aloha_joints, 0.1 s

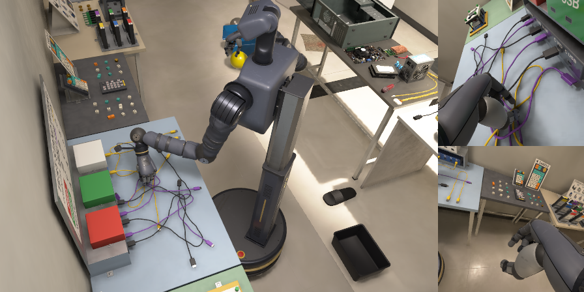R joints -16 50 40 121 84 -90 -12, 367 -398 295, -9 18 -98, 90 43 0, 16, tips 15 25 125, 15 69 126, 7 43 74, -10 40 66, -22 39 60. L joints 13 -4 18 87 -41 -115 125, 392 385 35, 9 11 -99, 87 -49 3, 3, tips 15 -34 124, 15 -61 126, 6 -43 71, -10 -40 64, -21 -39 58. Torso joints 821. Base. Camera -358 1142 1423, 30 -60 -74, -87 -49 5
[0.222, -0.071, 0.312, 1.522, -0.720, -2.007, 2.189, 0.04, 0.015, -0.034, 0.124, 0.015, -0.061, 0.126, 0.006, -0.043, 0.071, -0.010, -0.040, 0.064, -0.021, -0.039, 0.058, -0.280, 0.875, 0.694, 2.113, 1.468, -1.578, -0.212, 0.17, 0.015, 0.025, 0.125, 0.015, 0.069, 0.126, 0.007, 0.043, 0.074, -0.010, 0.040, 0.066, -0.022, 0.039, 0.060, 0.821, 0.000, 0.000, 0.000]

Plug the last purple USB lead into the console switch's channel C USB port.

[0.305, -0.073, 0.429, 1.444, -0.736, -2.011, 2.266, 0.05, 0.015, -0.032, 0.124, 0.015, -0.061, 0.125, 0.006, -0.043, 0.073, -0.010, -0.041, 0.065, -0.021, -0.039, 0.059, -0.280, 0.876, 0.695, 2.113, 1.468, -1.578, -0.211, 0.16, 0.015, 0.025, 0.124, 0.015, 0.069, 0.126, 0.007, 0.043, 0.074, -0.010, 0.040, 0.066, -0.021, 0.039, 0.059, 0.821, 0.000, 0.000, 0.000]
